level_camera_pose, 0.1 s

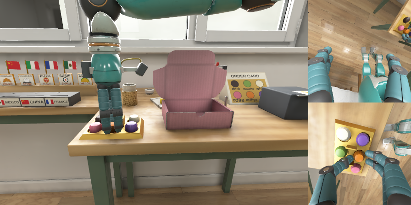R -95 141 296, 0 100 -1, 31 -1 -95, 28, tips 0 -24 146, 12 21 147, -12 22 147. L -327 -72 135, 0 100 0, 92 0 39, 126, tips 0 75 145, 12 -74 147, -12 -74 147. Base. Head -23 18. Camera 171, 0 30 95, 100 0 0
R476535324500600499531499405028t500500500i500500500m500500500 L418482284500600500592500539126t500500500i500500500m500500500 B500500500 E500500

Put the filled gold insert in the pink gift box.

R476533324500600499531499405029t500499500 L418482284500600500592500539116t500490500i500510500m500510500
